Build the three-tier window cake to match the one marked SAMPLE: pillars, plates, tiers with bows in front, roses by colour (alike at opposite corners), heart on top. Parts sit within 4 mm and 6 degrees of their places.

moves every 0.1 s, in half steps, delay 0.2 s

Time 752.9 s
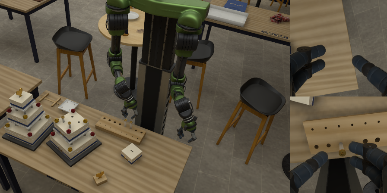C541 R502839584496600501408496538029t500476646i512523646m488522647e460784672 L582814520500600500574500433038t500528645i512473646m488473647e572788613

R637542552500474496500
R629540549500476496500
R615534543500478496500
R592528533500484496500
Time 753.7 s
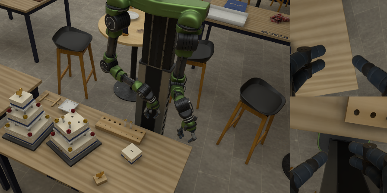C541 R537850597499600500401499516029t500476646i512523646m488522647e456787656 L582814520500600500574500433038t500528645i512473646m488473647e572788613

hold
hold
B500499499
R501500502 B504494490
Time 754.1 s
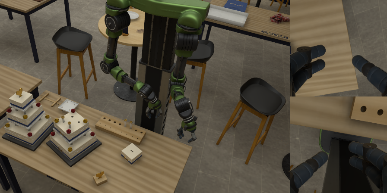C541 R539850598500600501401500515029t500476646i512523646m488522647e456787656 L582814520500600500574500433038t500528645i512473646m488473647e572788613

B510484473
B517473455
B522465443
B524462439
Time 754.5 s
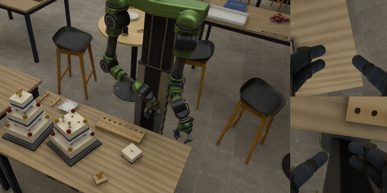C541 R531851597499600501402499522029t500476646i512523646m488522647e450787660 L568815516499600500569501427038t500528645i512473646m488473647e563788609

B522464441
B518470450
B512480466
B505491485
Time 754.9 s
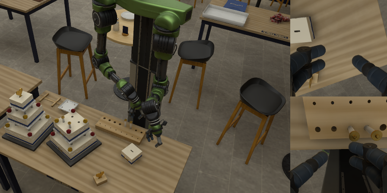C541 R503851595501600501407501538029t500476646i512523646m488522647e438787671 L526814509501600500556500417038t500528645i512473646m488473647e540788602

hold
hold
hold
hold
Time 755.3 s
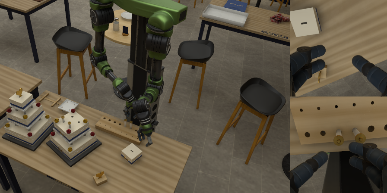C541 R501850596500600500408500540029t500476646i512523646m488522647e436787673 L522814509500600500553500416038t500528645i512473646m488473647e536788602

hold
hold
hold
hold
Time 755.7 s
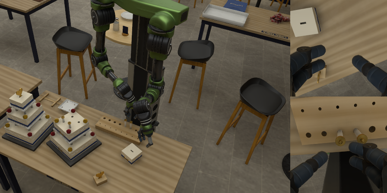C541 R500851596500600501408500540029t500476646i512523646m488522647e436787674 L521814509500600500553500415038t500528645i512473646m488473647e536788601

hold
hold
hold
hold
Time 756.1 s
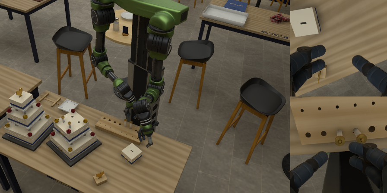C541 R501851596500600501408500540029t500476646i512523646m488522647e436787674 L522814509500600500553500416038t500528645i512473646m488473647e536788601

R498508501
R498520501
R498538501498500501500
R498552501
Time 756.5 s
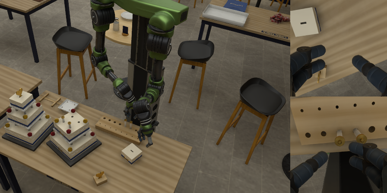C541 R501852596500600501408500540029t500476646i512523646m488522647e436787673 L522814509500600500553500415038t500528645i512473646m488473647e536788601

R498558501
R498556501
R498546501
R500536503
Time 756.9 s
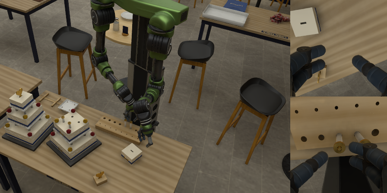C541 R500860596500600500408500540029t500476646i512523646m488522647e437787673 L522814509500600500553500415038t500528645i512473646m488473647e536788601

hold
hold
hold
hold
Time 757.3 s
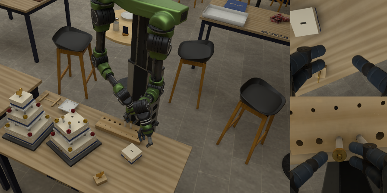C541 R500864596500600500408500540029t500476646i512523646m488522647e437787672 L522814509500600500553500415038t500528645i512473646m488473647e536788601

hold
Rt500505500i500492500m500495500
Ri500490500
Rt500505500i500495500m500495500
Rt500505500i500496500m500495500
Rt500505500m500495500
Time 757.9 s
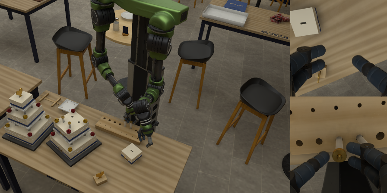C541 R500865596500600500408500540020t500480646i512516647m488519647e437787672 L522814509500600500553500415038t500528645i512473646m488473647e536788601

Rt500504499i500497499m500497499
Rt500511495i500490496m500492496
Rt500517491i500485494m500487494
R500494500t500515493i500487495m500488495
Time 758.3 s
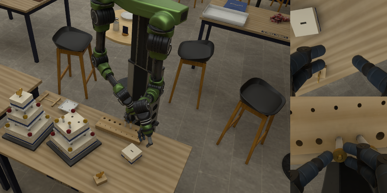C541 R500865596500600500408500540014t500484646i512514646m488515647e437787672 L522814509500600500553500415038t500528645i512473646m488473647e536788601

R500482500t500515493i500487495m500487495
R500466500t500516493i500486495m500486495
R501452502i500485494m500485494
R491436495499502498500t500517492
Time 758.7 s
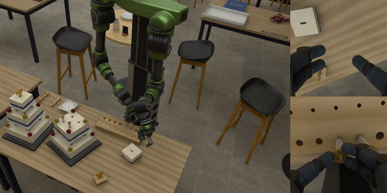C541 R500863596500600500408500540010t500486644i512512646m488514646e437787672 L522814509500600500553500415038t500528645i512473646m488473647e536788601

R472422482496506498500
R446410469495510497500
R421406461495516497500
R401406462499518498500
